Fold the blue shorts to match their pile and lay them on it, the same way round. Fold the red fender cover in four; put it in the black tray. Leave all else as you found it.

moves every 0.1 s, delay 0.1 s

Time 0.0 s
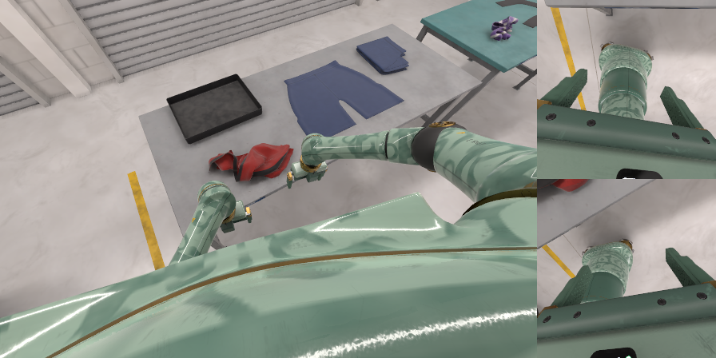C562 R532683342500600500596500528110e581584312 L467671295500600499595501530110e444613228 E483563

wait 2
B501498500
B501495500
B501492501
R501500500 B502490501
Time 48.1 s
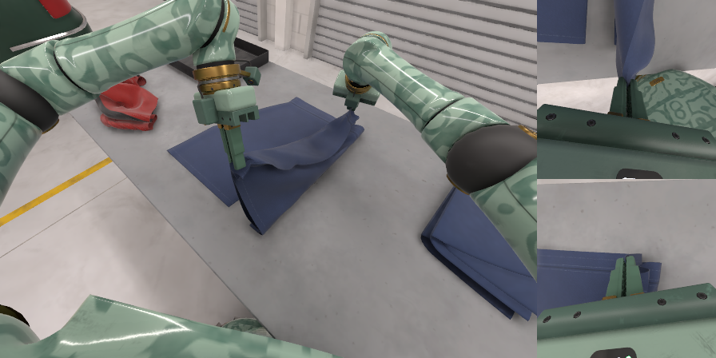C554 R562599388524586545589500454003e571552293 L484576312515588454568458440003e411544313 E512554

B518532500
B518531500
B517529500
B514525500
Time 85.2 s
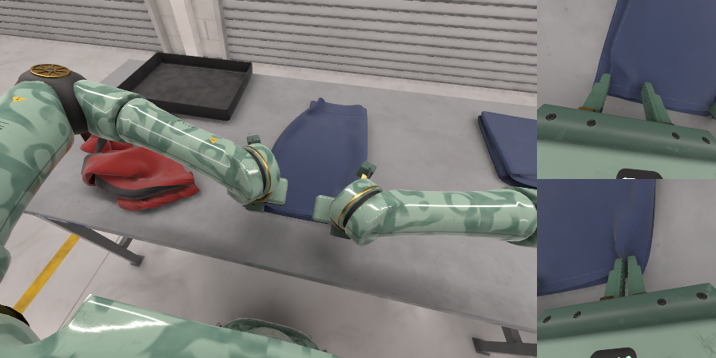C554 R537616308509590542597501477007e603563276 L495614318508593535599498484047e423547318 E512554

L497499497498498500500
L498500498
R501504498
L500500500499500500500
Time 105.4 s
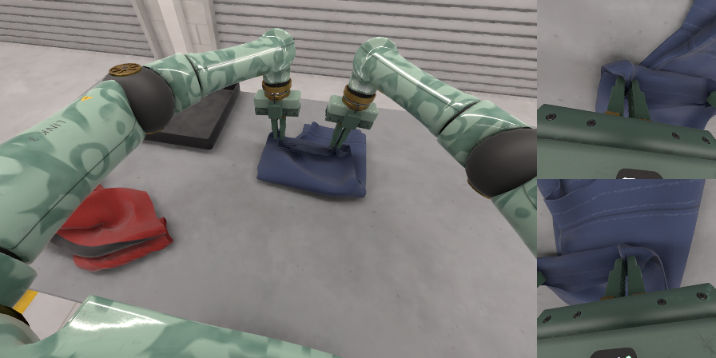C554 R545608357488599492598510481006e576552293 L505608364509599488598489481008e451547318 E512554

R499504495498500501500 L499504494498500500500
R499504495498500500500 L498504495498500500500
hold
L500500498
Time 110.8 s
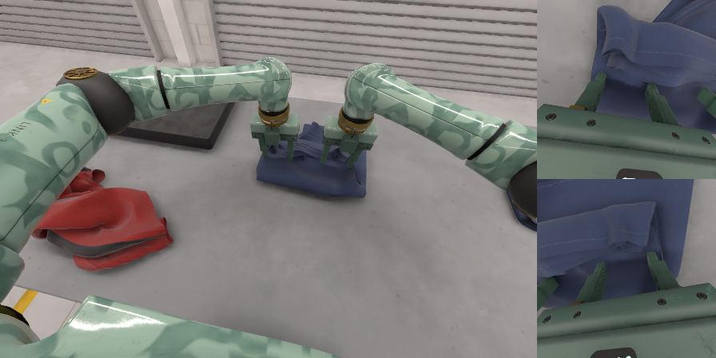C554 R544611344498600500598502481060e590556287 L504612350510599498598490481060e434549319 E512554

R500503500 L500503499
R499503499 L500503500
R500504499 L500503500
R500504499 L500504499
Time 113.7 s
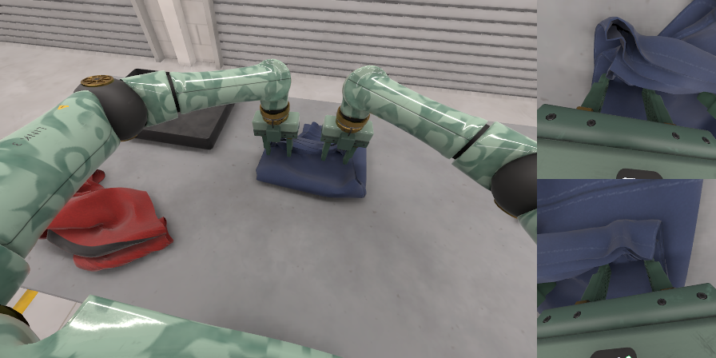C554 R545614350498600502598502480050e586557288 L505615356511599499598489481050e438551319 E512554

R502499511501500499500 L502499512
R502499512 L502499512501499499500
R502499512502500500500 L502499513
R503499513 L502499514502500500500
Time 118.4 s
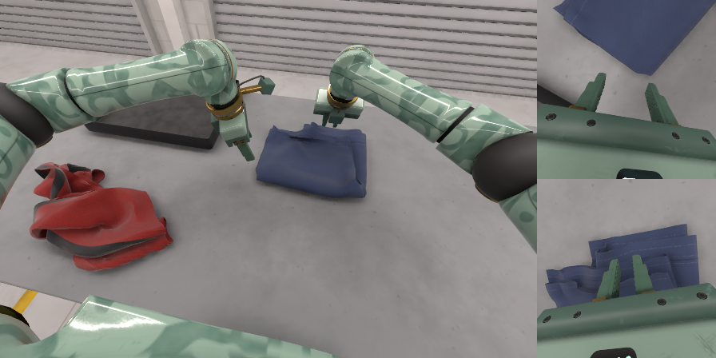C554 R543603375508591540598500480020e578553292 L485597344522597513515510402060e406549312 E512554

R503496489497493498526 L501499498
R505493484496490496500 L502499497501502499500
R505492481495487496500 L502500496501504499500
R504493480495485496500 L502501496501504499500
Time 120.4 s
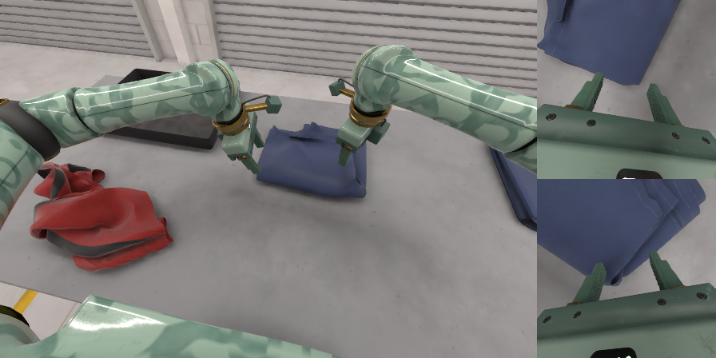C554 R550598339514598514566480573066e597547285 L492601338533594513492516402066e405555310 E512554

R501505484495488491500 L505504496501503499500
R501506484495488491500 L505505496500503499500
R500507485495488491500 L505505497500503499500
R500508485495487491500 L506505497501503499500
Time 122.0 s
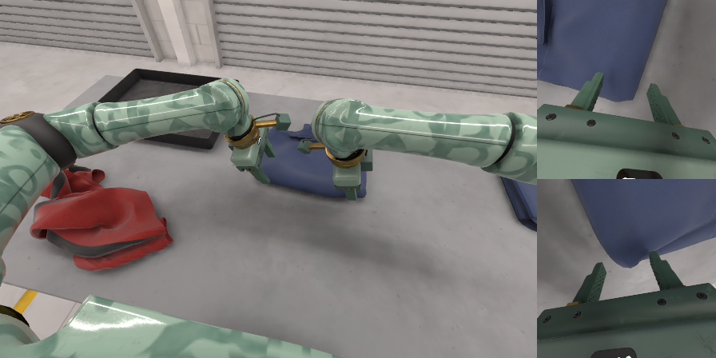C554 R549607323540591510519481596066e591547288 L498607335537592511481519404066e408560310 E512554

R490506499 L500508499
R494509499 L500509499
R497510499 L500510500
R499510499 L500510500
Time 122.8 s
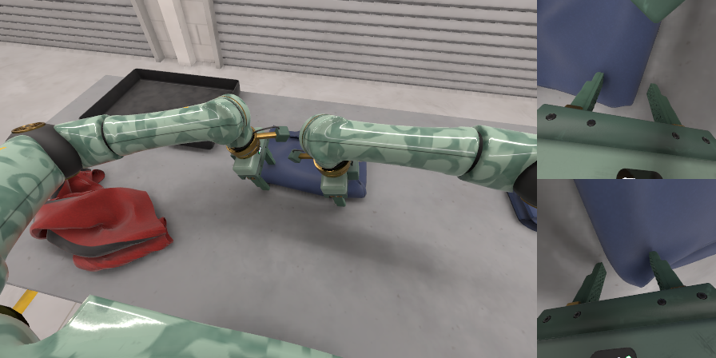C554 R545614323541591510519481596066e588552289 L498614335537592511481519404066e409565309 E512554

hold
L500500500
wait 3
R500500500
R501502500 L501500500
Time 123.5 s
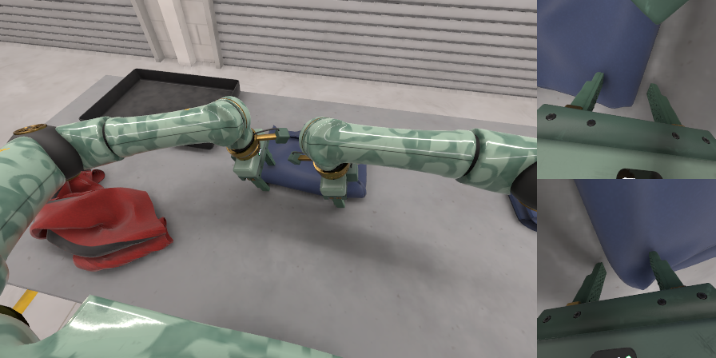C554 R545615323540591510519481596066e588553289 L498615335537592511481519404066e409565309 E512554

R501503500 L501501500
R501503500
R502503500 L500501499
L501502500
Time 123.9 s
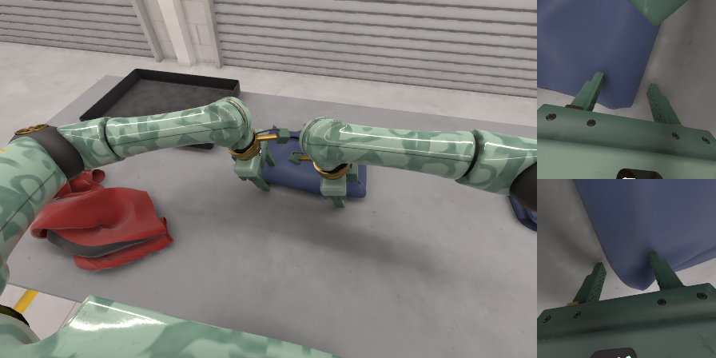C554 R545616323540591510519481596066e588553289 L498616335537592511481519404066e409565309 E512554

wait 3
L501502500
hold
hold
R502503500500499500500 L501502501500500500500
R502504500498499500500 L501503501498500500500
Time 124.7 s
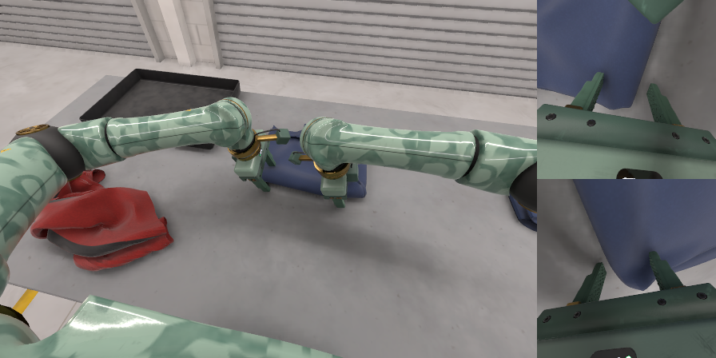C554 R546616323540591509519482596066e588553289 L498616335537592511481518404066e410565309 E512554

R502504500498500500500 L501503500498500500500
R502503500499500500500
R502503500500500500496 L501502501500500500495
R502503501501500499500 L501502502501500500500
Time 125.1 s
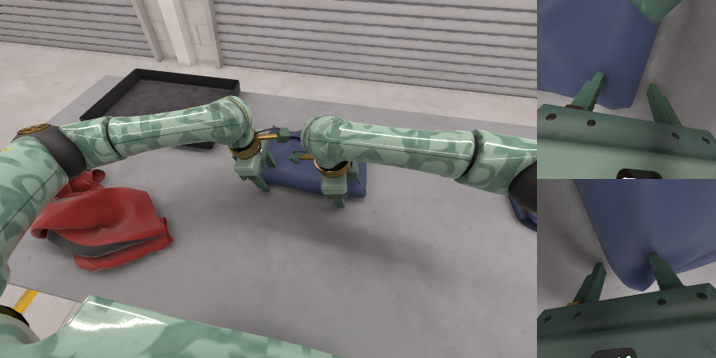C554 R546616323539592507519485597066e588553289 L498616335537593508481516403066e410565309 E512554

R502503503503500499492 L502502503502500500495
R503503505 L502502504502499499500
R502503504503500499494 L502502504503499499494
R502503505504500499500 L502502505503500499500
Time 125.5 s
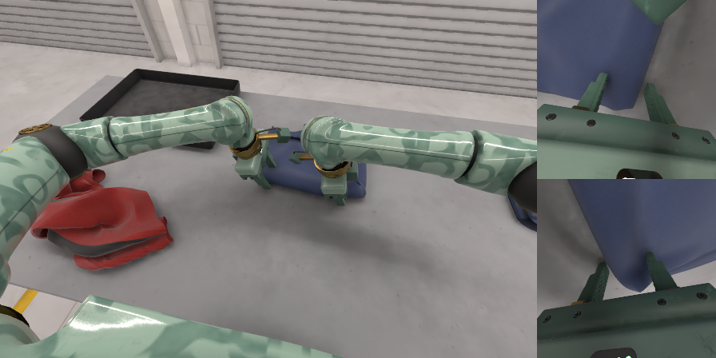C554 R546616324539592508519483597057e588554289 L499616336537593509481517403056e410565310 E512554

R502503504503500500495 L502502504503500499495
R502503506503500500500 L502502505503499499500
R501503505504500499494 L502502505503499499494
R501503505505500499500 L502502505504500499500
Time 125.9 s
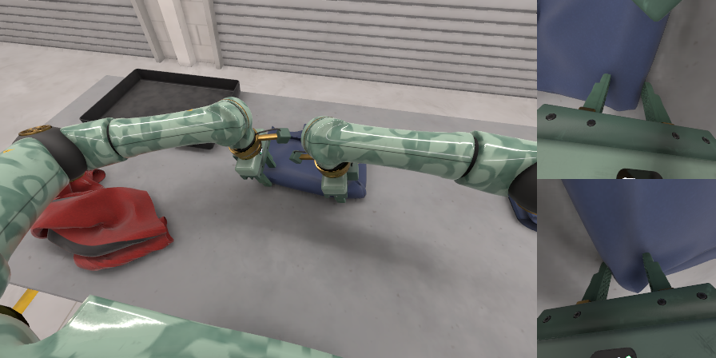C554 R546616325540591511519480596046e588554289 L499616337537592512481521404046e410566309 E512554

R501503505505500499493 L501501505504500499494
R502503506505500499500 L501502505504500499500
R501503505505500500494 L501502505505500499494
R502503506506500500500 L502502505505500498500
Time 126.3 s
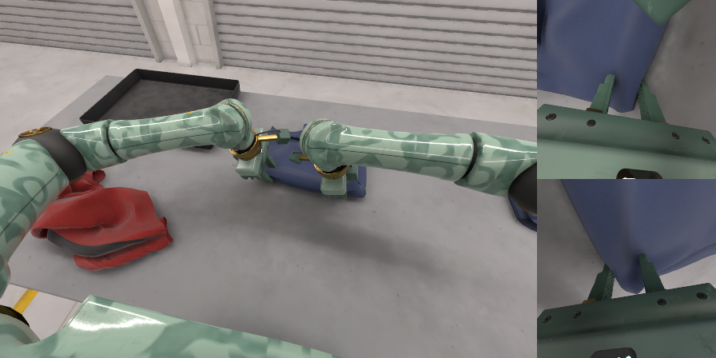C554 R546616326542590516518475595037e588554289 L499616339538591517481526405036e410567309 E512554

R501502505507500499494 L502501505506499498494
R501502507508501498500 L502502505507499499500
R501502505508501499493 L501501505508500498494
R501503505509500499500 L502502505509500498500
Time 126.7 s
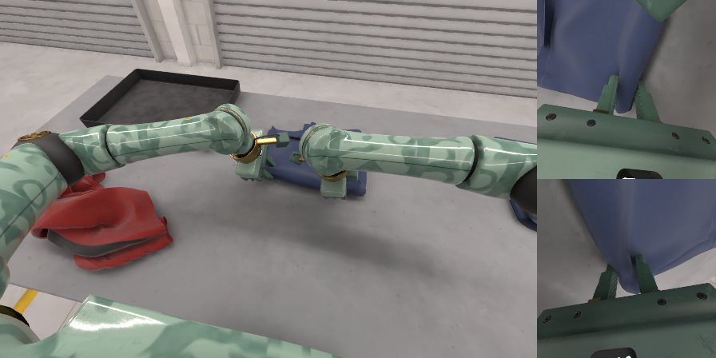C554 R547616328543587523518467593026e588554289 L499616340539589525482534408026e409568308 E512554

R501502504508499499490 L501501504507500498490
R501503504505500499490 L501502503504500499490
R501502501502500500493 L500501502501500500493
R501502501500500500493 L500502501500500500493
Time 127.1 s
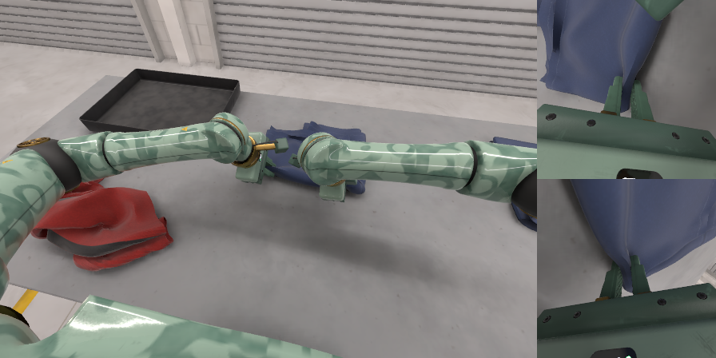C554 R547616329544584532517457589014e589555288 L500616341541585533482543412014e407570306 E512554

R501503501500500500493 L501502501500500500493
hold
hold
hold
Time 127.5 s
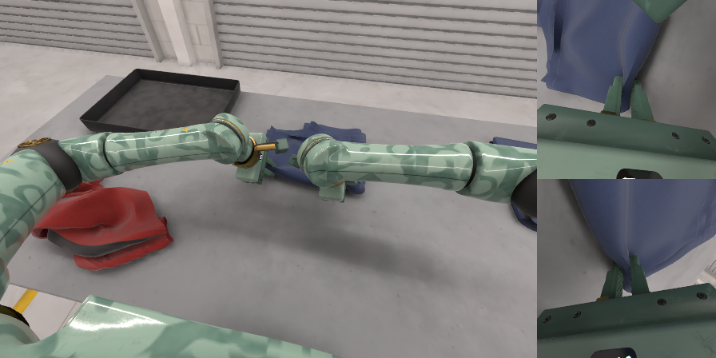C554 R547616329544583533517456588013e589555288 L500616341541585533482543412014e407570306 E512554

hold
L500502501
R502504500
hold
L500503501
R501503500
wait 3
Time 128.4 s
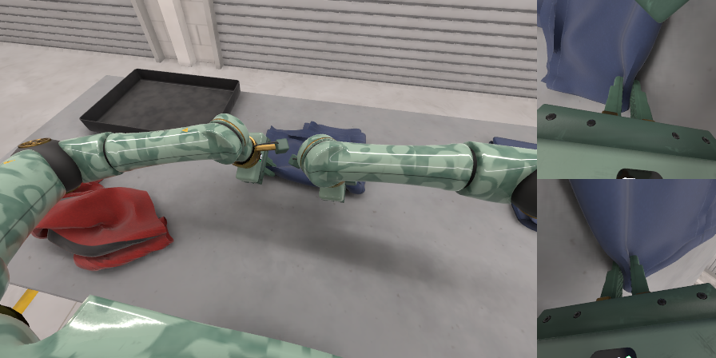C554 R547616329544583533517456588013e589555288 L500616341542585533482544412012e407570306 E512554

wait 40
R502495502497500500500 L501494503498499500500
R502485505496500501500 L501484505497499501500
R503474507495501501500 L501473507496500501500
R503466508494501501500 L501465508494500501500
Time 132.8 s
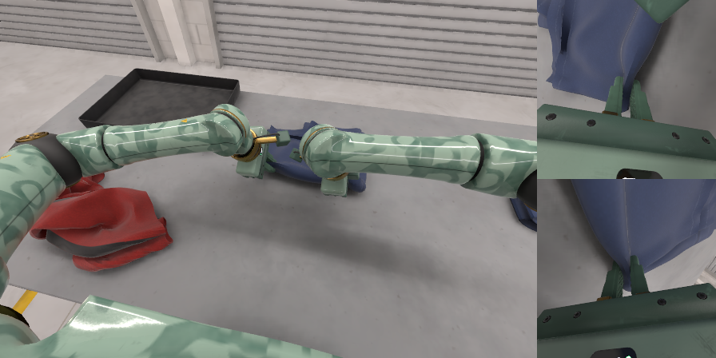C554 R547612330543585530517460590012e589553288 L500612342541586531483541410012e408568307 E512554

R502463510492501501500 L502463510493500502500
R502464512491500501500 L502464512492500502500
R502464513491500501500 L502464513491500502500
R503464513491500501500 L502463513491500502500
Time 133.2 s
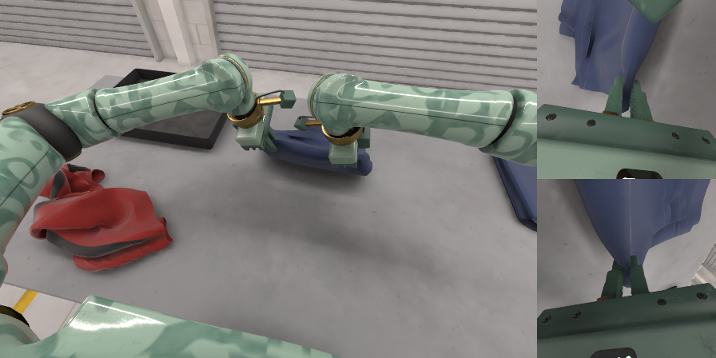C554 R548596335542589519518471594012e588542290 L501596347539590521482530406011e411557312 E512554

R503463513491500502500 L503463512491500502500
R503464512492500502500 L503464511491500502500
R503463511493500501500e487479503 L502464511492500502500
R502463509493500501500e486479502 L501462510492500502500
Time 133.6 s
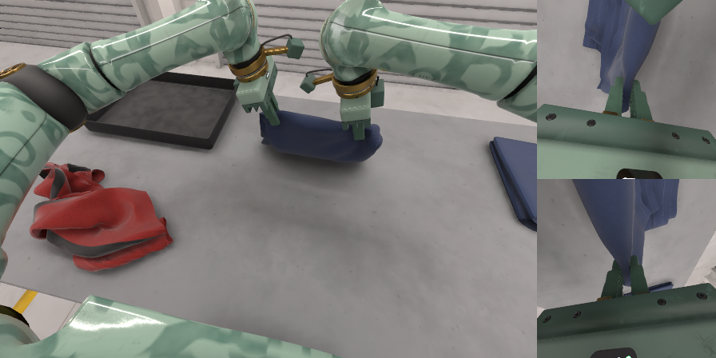C554 R549580341539592507519485597012e584531291 L502580353537593508481516403011e418546317 E512554

R502463508494500501500e486477501 L501461509492499502500
R502462508495501500500e483474500 L502462508493499502500
R502462508496501500500e481470498 L502463507493500502500
R501462508496500500500e478471497 L501462507493500502500
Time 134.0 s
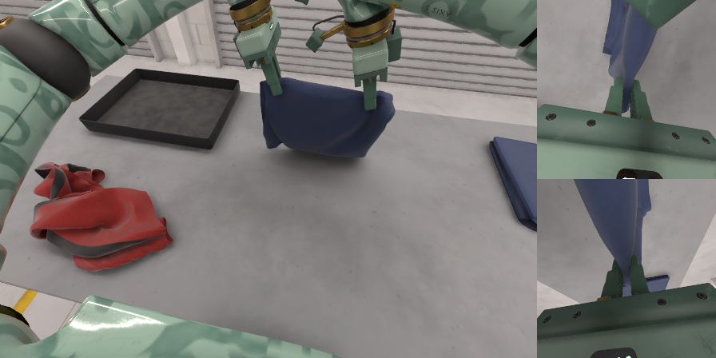C554 R550564345538593498520494598012e578521292 L503564357534594497481504402011e426534319 E512554

R501464506496500500500e477475497 L500464506493500501500
R502468505496500500500 L500468505494500501500
R501475504 L501475504495500501500
R501482502499500500500 L501482502497499501500
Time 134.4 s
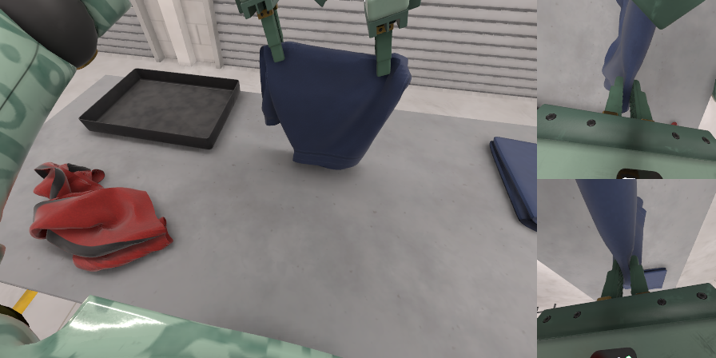C554 R551549348537593492520500598012e568510290 L503549360533594487481493402011e437523318 E512554

R501490499499500500500 L500490500
R500496499 L499496499500500500500
hold
hold
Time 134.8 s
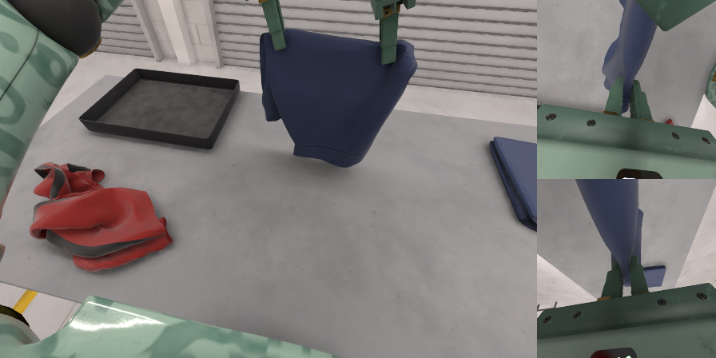C554 R551546348537593492519501598012e564508290 L504545360532594485481491402011e441519318 E512554

hold
L500499499
hold
hold
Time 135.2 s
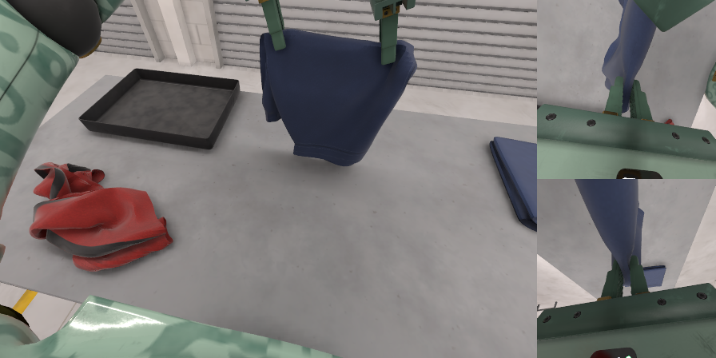C554 R551546348537593492520501598012e564508290 L504545360532594485481491402011e441519318 E512554

R501499498
hold
hold
hold
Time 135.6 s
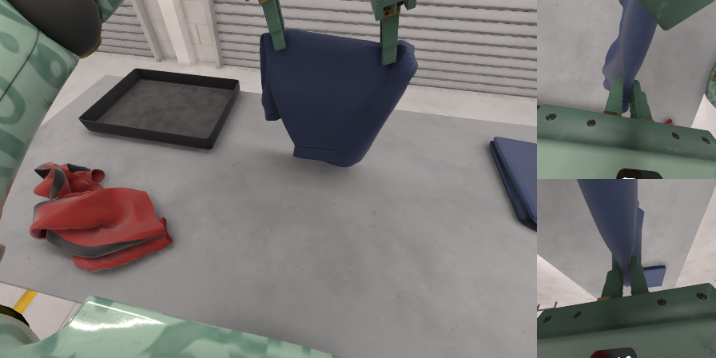C554 R551546348537593492520501598012e565508290 L504546360532594485481491402011e441519318 E512554

hold
hold
hold
hold
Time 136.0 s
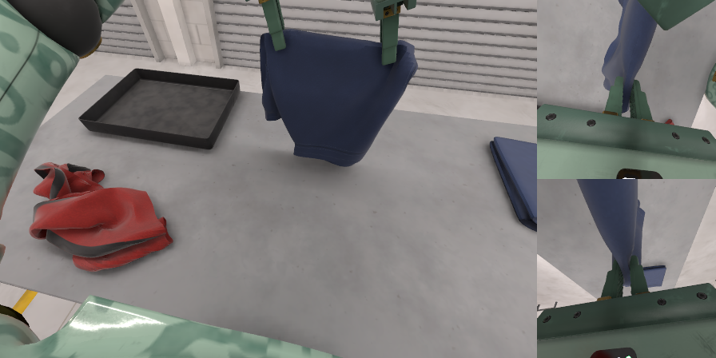C554 R551546348537593492520501598012e565508290 L504546360532594485481491402011e441519318 E512554

hold
hold
hold
hold
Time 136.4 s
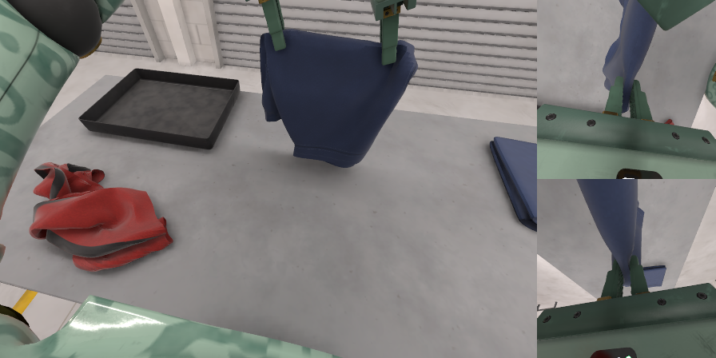C554 R551546348537593492520501598012e565508290 L504546360532594485481491402011e441519318 E512554

hold
hold
hold
hold
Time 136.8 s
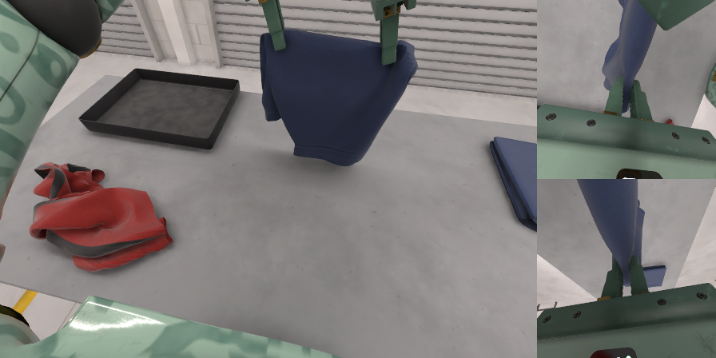C554 R551546348537593492520501598012e565508290 L504546360532594485481491402011e441519318 E512554

hold
hold
hold
hold
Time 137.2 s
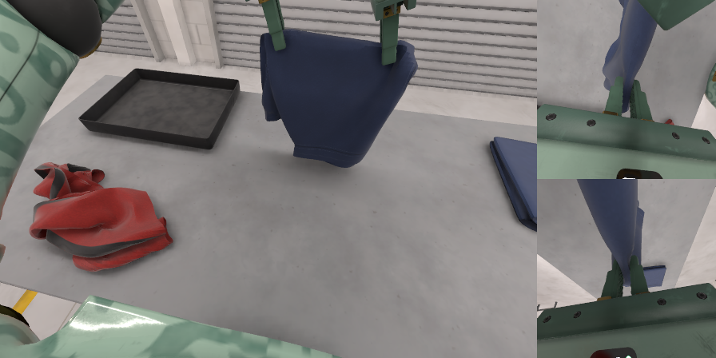C554 R551546348537593492520501598012e565508290 L504546360532594485481491402011e441519318 E512554

hold
hold
hold
hold
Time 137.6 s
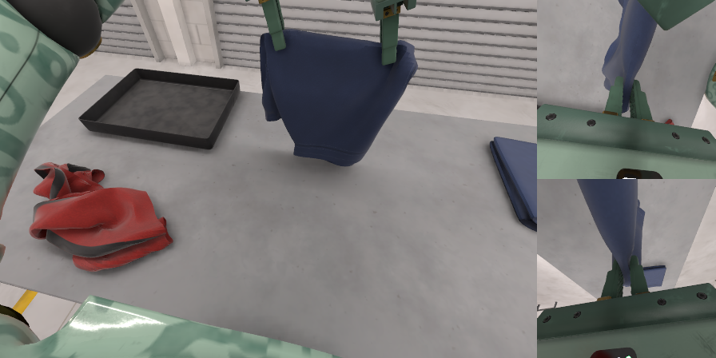C554 R551546348537593492520501598012e565508290 L504546360532594485481491402011e441519318 E512554

hold
hold
hold
R505498499500498500500 L504498496499498500500
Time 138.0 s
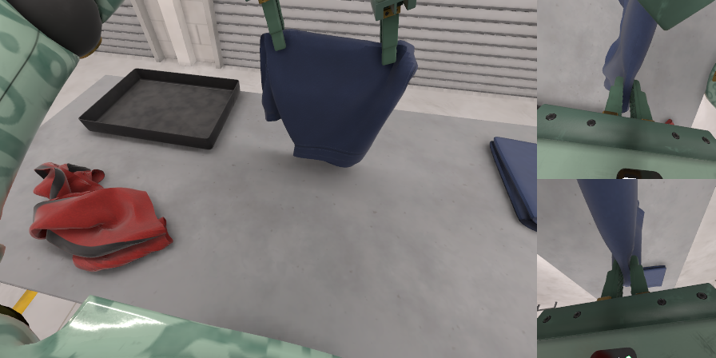C554 R551546348537593492520501598012e565508290 L504546360532594485481491402011e441519318 E512554

R510495500499495500500e506495497 L508496491497495501500
R516493500498492500500e510494495 L513493486496492501500
R519492500498490500500e514497496 L516492483496490500500
R519492500498490500500e514497496 L517493483495490500500
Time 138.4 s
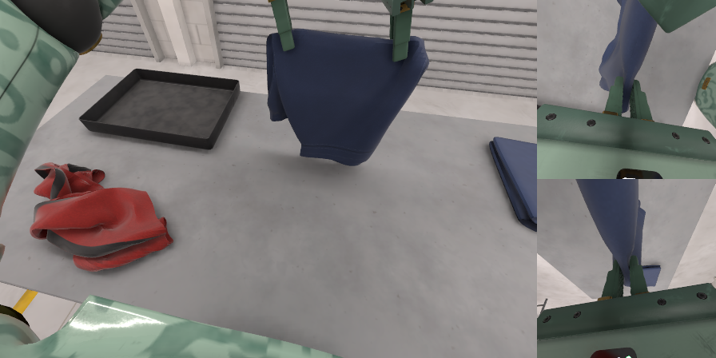C554 R556544348537593493510503599011e567506289 L508544356533593484490487401011e442518317 E512554

R519492500498490500500e514496495 L517493483495490500500
R519492500498489500500e514496495 L518492483495489500500
R518493500498489500500 L518493482495489500500
R518492500498490499500 L518493483495490500500
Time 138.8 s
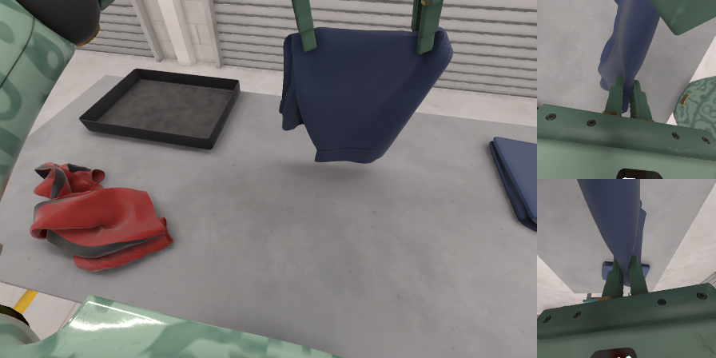C554 R564541349538593497494506600011e574505287 L516541349535592483506479402011e443515317 E512554

R518493500498490499500e511496495 L519493483495490499500
R517492500498490499500 L519492483495490498500e507503501
R517491500498490499500 L519492482495490498500e507504501
R517493501498490499500 L519493483495490499500e506497498
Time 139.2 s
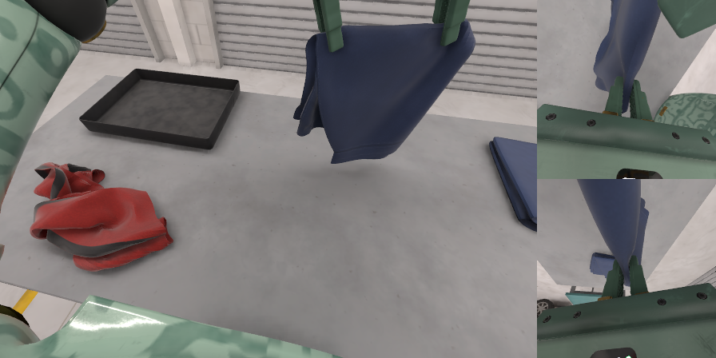C554 R572538349539592500479509597011e579504286 L525538342539590481521472406011e446514316 E512554

R517494500498490499500e510497495 L519494483495490499500
R516495499498489499500e511498495 L520495483495490498500
R515496500498489499500e511502497 L520496483495490498500
R515499500498490499500 L520498484496490498500
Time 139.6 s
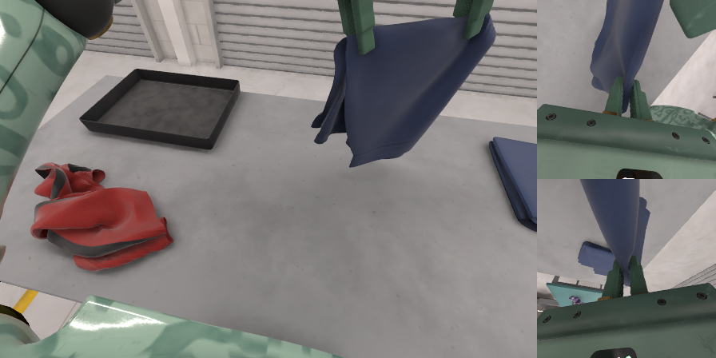C554 R579536350539592503464513592010e584504284 L534536335544588481534464413011e448513316 E512554

R516499500498490499500 L521499484496489497500
R515498499498490499500 L521499483496490497500
R514499499498490498500 L521499483496490497500
R514499499498490498500 L522499484496490497500
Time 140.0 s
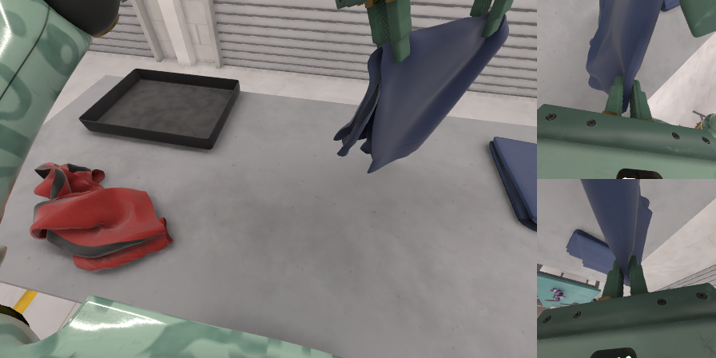C554 R586536350540592506450516585010e589506282 L543536328550585483546458422011e451512315 E512554

R513499500498490498500e509500495 L522499484495490497500
R514499499498490499500 L522499484496490497500
R513499498498489499500 L522499484496490496500
R513499498499490498500 L523499485496490496500
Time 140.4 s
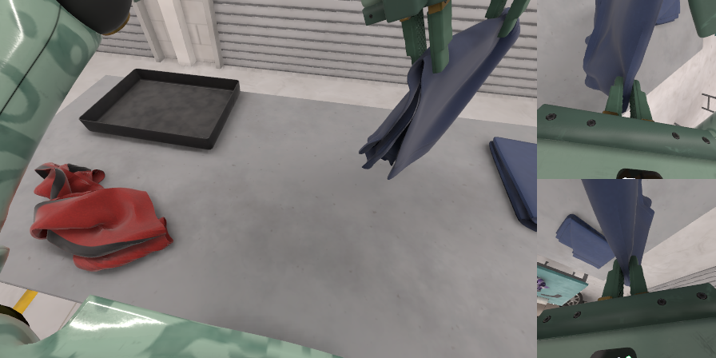C554 R592536350540591509438520576010e594508281 L553536322556582486555451433011e455512314 E512554

R513499499499490498495 L523500485497490496500
R512499498498490498500 L523499485497489496500
R512499498498490498500 L523499485497490496500
R511498498499490498500 L522499486497491496500
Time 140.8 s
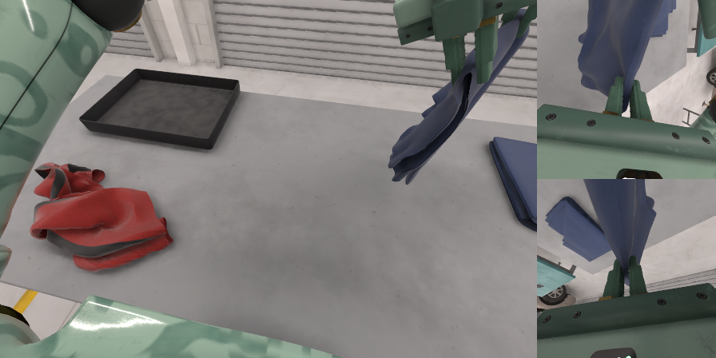C554 R598536349541590513427523565009e599511279 L564536316562578491562444445011e459510312 E512554

R510499498499492498500 L520499488497492496500
R507499498499494499500 L515498490498493497500e509492494
R504499499500495499500 L510499493499495498500e505493495
R502498499 L505499495
